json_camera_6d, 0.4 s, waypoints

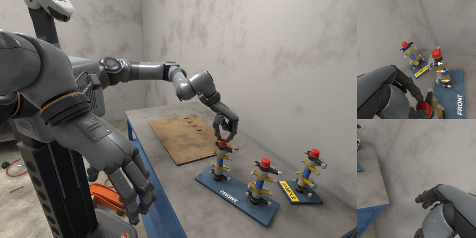R -103 116 335, -3 90 44, 90 22 -38, 96, tips 17 -13 122, 29 106 123, 6 107 125, -18 107 121. L 168 68 723, -8 95 31, -99 -9 4, 5, tips 17 -30 123, 25 -60 125, 6 -44 67, -13 -41 60. Base. Camera 586, 3 -90 -44
{"right": {"position": [-0.103, 0.116, 0.335], "rotation": [0.436, -0.385, 0.814, 0.900, 0.219, -0.378], "gripper": 0.096, "thumb": [0.017, -0.013, 0.122], "index": [0.029, 0.106, 0.123], "middle": [0.006, 0.107, 0.125], "ring": [-0.018, 0.107, 0.121]}, "left": {"position": [0.168, 0.068, 0.723], "rotation": [-0.066, 0.307, -0.949, -0.995, -0.092, 0.040], "gripper": 0.005, "thumb": [0.017, -0.030, 0.123], "index": [0.025, -0.060, 0.125], "middle": [0.006, -0.044, 0.067], "ring": [-0.013, -0.041, 0.060]}, "base": [0.000, 0.000, 0.000]}

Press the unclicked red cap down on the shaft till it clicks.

{"right": {"position": [-0.104, 0.116, 0.335], "rotation": [0.436, -0.385, 0.814, 0.899, 0.219, -0.378], "gripper": 0.096, "thumb": [0.017, -0.013, 0.122], "index": [0.029, 0.106, 0.124], "middle": [0.006, 0.107, 0.125], "ring": [-0.018, 0.107, 0.121]}, "left": {"position": [0.167, 0.070, 0.723], "rotation": [-0.066, 0.308, -0.949, -0.995, -0.094, 0.038], "gripper": 0.030, "thumb": [0.017, -0.014, 0.124], "index": [0.027, -0.080, 0.125], "middle": [0.006, -0.044, 0.074], "ring": [-0.013, -0.041, 0.066]}, "base": [0.000, 0.000, 0.000]}
